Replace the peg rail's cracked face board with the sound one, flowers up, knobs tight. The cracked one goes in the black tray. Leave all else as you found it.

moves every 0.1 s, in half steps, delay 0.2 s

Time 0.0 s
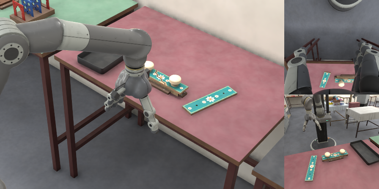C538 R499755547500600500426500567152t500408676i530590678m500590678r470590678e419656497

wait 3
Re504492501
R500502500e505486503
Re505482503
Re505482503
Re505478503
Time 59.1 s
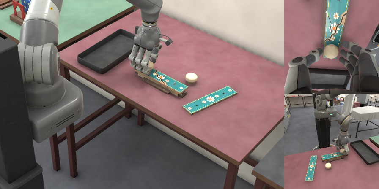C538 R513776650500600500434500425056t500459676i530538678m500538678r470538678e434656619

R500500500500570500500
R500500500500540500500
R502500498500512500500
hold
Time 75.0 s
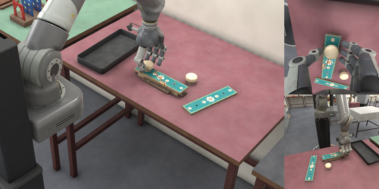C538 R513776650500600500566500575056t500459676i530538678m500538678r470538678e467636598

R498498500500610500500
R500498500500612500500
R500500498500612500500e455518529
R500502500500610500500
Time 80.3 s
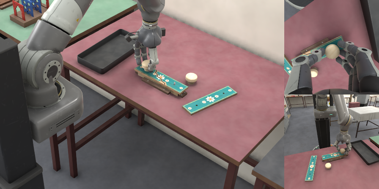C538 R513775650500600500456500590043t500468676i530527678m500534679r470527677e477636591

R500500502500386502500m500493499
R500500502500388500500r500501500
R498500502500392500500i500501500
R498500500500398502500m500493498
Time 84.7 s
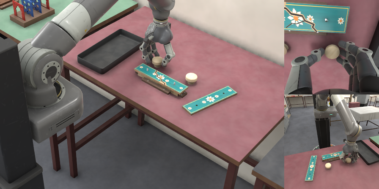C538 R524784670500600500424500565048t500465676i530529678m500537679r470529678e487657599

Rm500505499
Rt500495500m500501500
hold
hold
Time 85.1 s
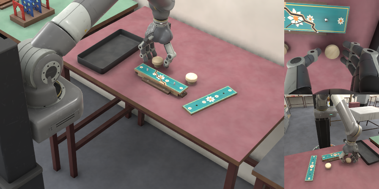C538 R524784670500600500424500565068t500454675i530544678m500545678r470544678e487657599

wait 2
R500498500
R500488500
R500474498500502500500
R501456496500506500500
R500446488500516500500
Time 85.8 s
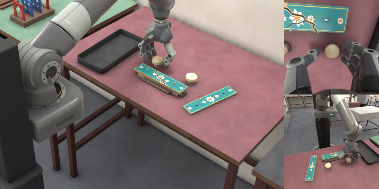C538 R524782670500600500424500565069t500453676i530545678m500545678r470545677e487657599

R501458465500550500500e479450485
R502474441500584500500
R504488429500602500500
R506496424500608502500
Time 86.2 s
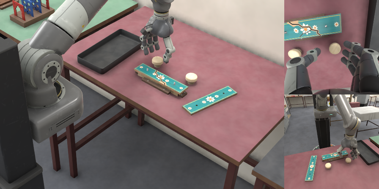C538 R524773664500600500445500584069t500453676i530545678m500545678r470545677e484648596

R504500423498610502500
R503504427498608502500
R503514437500592500500
R504526450500572500500
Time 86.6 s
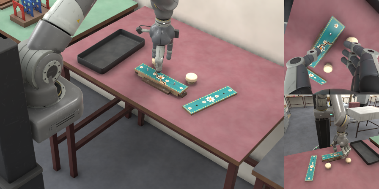C538 R525772648500600500525500597069t500453676i530545678m500545678r470545677e478638592

R502536470498542500500
R500540490
R500536500500500500500
R500526500
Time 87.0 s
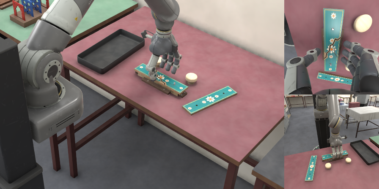C538 R526779639500600500565500576069t500453676i530545678m500545678r470545677e476637592

R500514500500500500500
hold
hold
hold
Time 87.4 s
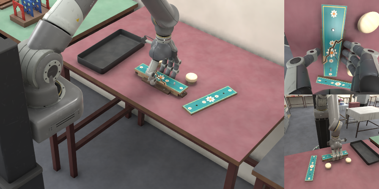C538 R526783639500600500565500576069t500453676i530545678m500545678r470545677e478640594

hold
Rt500508500i500492500m500492500r500492500
R500498500t500512500i500488500m500488500r500488500
R500498498500498500500t500508500i500494500m500493500r500494500
Rt500507499i500497500m500497500r500497500
R500500500t500515497i500494499m500494499r500494499
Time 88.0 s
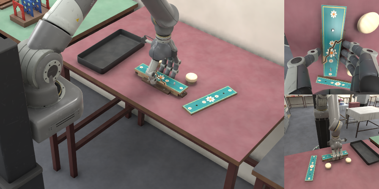C538 R526783639500600500565500576059t500458676i530539678m500539678r470539678e478640594

Rt500524493i500488497m500488497r500488498
Rt500525492i500486497m500487497r500487497
Rt500525492i500484497m500484497r500485497
Rm500485497
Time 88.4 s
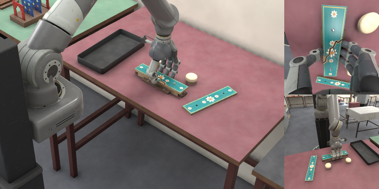C538 R526783639500600500564500577051t500463675i530537678m500537678r470537678e478640594

Rt500524493
R500496500i500485497
R500494500
R500490500
R500488500t500523493i500486497m500486497r500486497
R500488500t500522494
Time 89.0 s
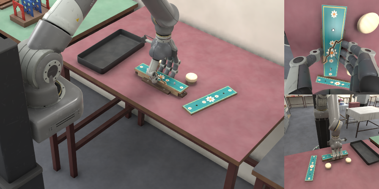C538 R526783639500600500564500577050t500463675i530536678m500536678r470536678e478640594

R500486500
R500486500
R500486500
R500490500
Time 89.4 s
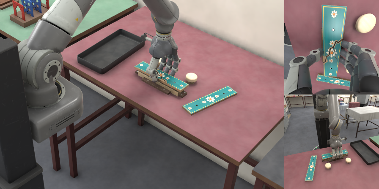C538 R526780639500600500564500577050t500463675i530536678m500536678r470536678e477638593

R500494500
R500496498
hold
hold
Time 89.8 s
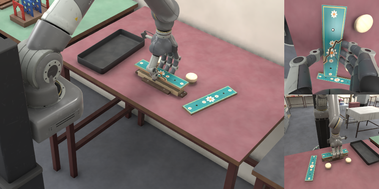C538 R526778639500600500564500577050t500463675i530536678m500536678r470536678e477637593

hold
R497490504500502500500
R492478509500508500500
R474470525500522500500
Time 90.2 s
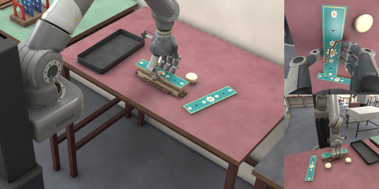C538 R526778639500600500565500576050t500463675i530536678m500536678r470536678e476637592

R454470544500538500500
R435474566500552500500
R423482578498564500500
R415490583498570500500
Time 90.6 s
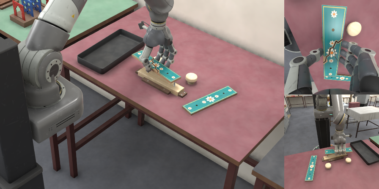C538 R519771646500600500580500560050t500463675i530536678m500536678r470536678e470634594

R415494585500570500500
R415500585500570500500
R415506583500570500500
R417512583500570498500e423544545
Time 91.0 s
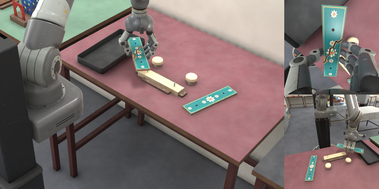C538 R500769665500600500599500511050t500463675i530536678m500536678r470536678e454637604

R420516579502568498500e426550542
R428516571502560500500e440548533
R443514558502548500500e456540524
R461510539500532500500e472528515
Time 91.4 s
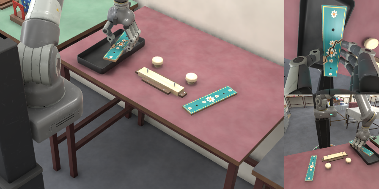C538 R482772683500600500591500459050t500463675i530536678m500536678r470536678e438647614

R477506522500518500500
R490500510502510500500
hold
hold
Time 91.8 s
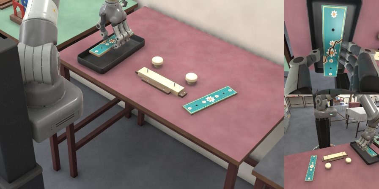C538 R474774690500600499580500440050t500463675i530536678m500536678r470536678e431654618

hold
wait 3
R502500498
hold
hold
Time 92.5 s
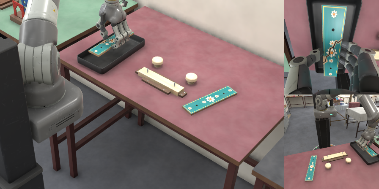C538 R474774690500600500580500440050t500463675i530536678m500536678r470536678e430654618

hold
R502508500
R502520498
R502534498
R500540500
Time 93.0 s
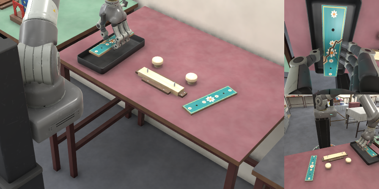C538 R475775690500600500580500440050t500463675i530536678m500536678r470536678e431654618

R500536500
R500524500
R500516500
R500512500
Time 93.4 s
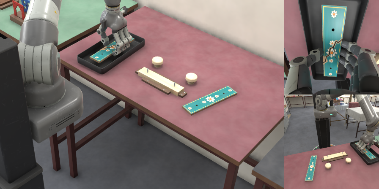C538 R475783690500600500580500440050t500463675i530536678m500536678r470536678e432659620

R500508500
hold
hold
hold
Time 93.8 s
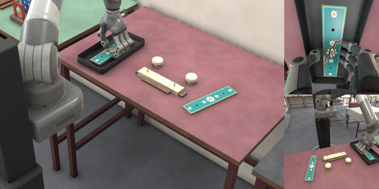C538 R475786690500600500580500440050t500463675i530536678m500536678r470536678e432661621

Rt500516496i500490498m500490498r500490498
Rt500506499i500496499m500497499r500497499
Rt500499500i500501500m500501500r500501500
Rt500498500i500502500m500502500r500502500
Rt500497500i500503500m500503500r500503500
Ri500503500m500504500r500503500
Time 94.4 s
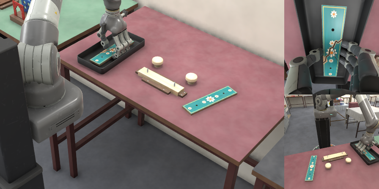C538 R475786690500600500580500440052t500461676i530537678m500537678r470537678e432661621

Rt500498500i500503500
Rt500498500m500502500
Rt500498500
hold
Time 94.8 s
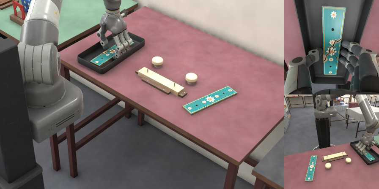C538 R475786690500600500580500440059t500459676i530540678m500541678r470540678e432661621

R500498500
hold
R500496498
R500488498
R500476500
R500460500
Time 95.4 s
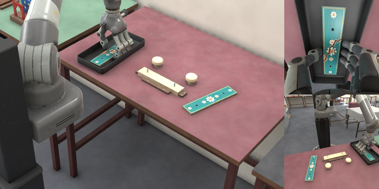C538 R475785690500600500580500440060t500457676i530541678m500541678r470540678e432660621

R500448500
R500452500
R500468498
R500484500
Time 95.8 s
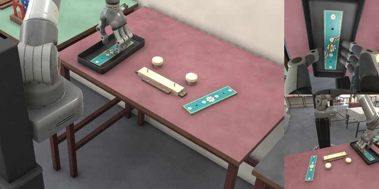C538 R475777690500600500580500440060t500457676i530541678m500541678r470540678e431655619

hold
hold
hold
Rt500497501i500505501m500503501r500505501
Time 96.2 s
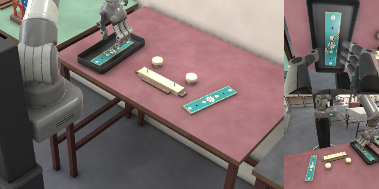C538 R475773690500600500580500440060t500457676i530541678m500541678r470540678e431653618

Rt500486504i500522503m500514503r500522503
Rt500467505i500547499m500532504r500548499
Rt500455500i500565486m500537501r500566487
Rt500463497i500560478m500535497r500553484
Rt500478495i500534484r500533484
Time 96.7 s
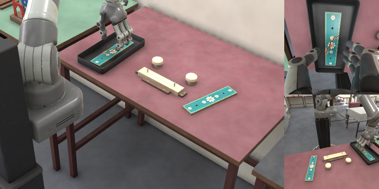C538 R475773690500600500580500440087t500445680i530562681m500555682r470562681e431653618

Rt500490497i500518488m500511497r500518487
Rt500496498i500507494r500512490
hold
R505498495t500508499i500502498m500492499r500504497
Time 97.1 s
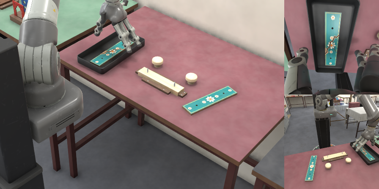C538 R475773690500600500580500440152t500409677i530620661m500589679r470617663e431653618

R515496489t500511500m500488500
R529492477500502500500t500511499m500489499
R547488463500504500500t500509499m500489499
R561486451500506500500t500508500m500489500
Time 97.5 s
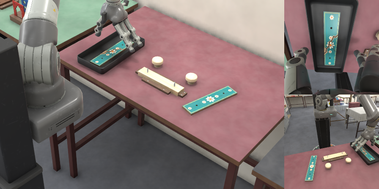C538 R476772689500600500580500440145t500415677i530622660m500582678r470626656e432652617

R571486445500508500500t500507500m500488500
R575488442500508500500t500507500m500487500
R576490440498506500500t500507499m500488500
R575492442498506500500t500507499m500488500
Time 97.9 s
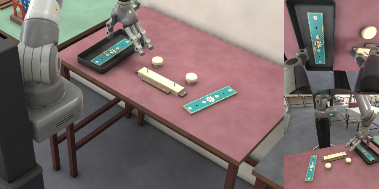C538 R489770679500600500577500436121t500425676i530622659m500569678r470625657e437647614

R573496442500508500500t500508499m500487500
R573496442500508500500t500508500m500488498
R576498440500506500500t500509500m500488493
R576498440500506500500t500510500m500488487
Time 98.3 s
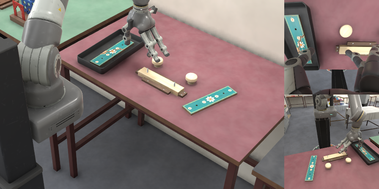C538 R506768666500600500573500432098t500433676i530622659m500554678r470625657e446643611

R575500442500506500500t500510500m500494492
R575500442500508500500t500510500m500496492
R573500442498508500500t500510498m500498496
R575498442498506500500t500512491
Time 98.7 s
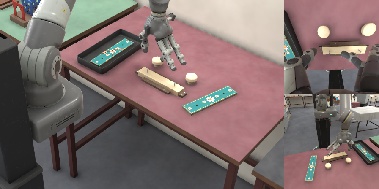C538 R523768653500600500570500429073t500443676i530622659m500538667r470625657e456642607

R575500442500506500500t500512487
R576502440500508500500t500506493
R576504440500508498500t500504493
R573508442500506498500t500502498m500499500
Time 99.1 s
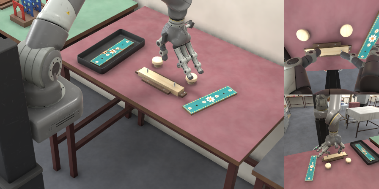C538 R539768640499600500566500425056t500457669i530622659m500536663r470625657e467643603

R573510442500506500500t500501502i500501499m500495498r500498501
R575516442500508500500t500498502i500502498m500501500r500499500
R573522442500508498500t500500499m500501500r500500499
R566530446500506498500t500500497i500504496
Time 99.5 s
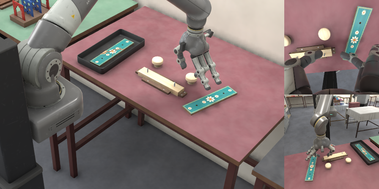C538 R556769627500600500562500422051t500461663i530622659m500535663r470624657e478647599

R558536455500506500500t500501496e543544489
R544538466t500500498r500500501
R526530481500502498500r500500501
R510516490i500503497r500500501
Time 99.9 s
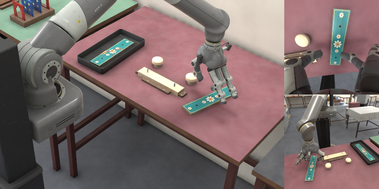C538 R571776615499600500558500418051t500461662i530622660m500536663r470624657e490655595

hold
R500502500
hold
R500500500i500503497
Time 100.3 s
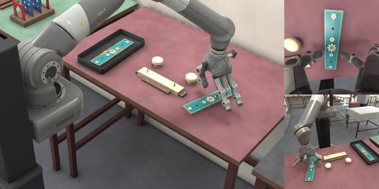C538 R575780612500600500557500418052t500461661i530621660m500536663r470624657e493659594

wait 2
Ri500503497
hold
Ri500503497
R498500500i500503497
Ri500503497
Ri500503497
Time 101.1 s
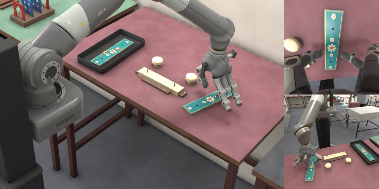C538 R575780613500600500557500418052t500461661i530618663m500536663r470624657e493659594

Ri500504497
hold
R500512498
R500524498i500505496
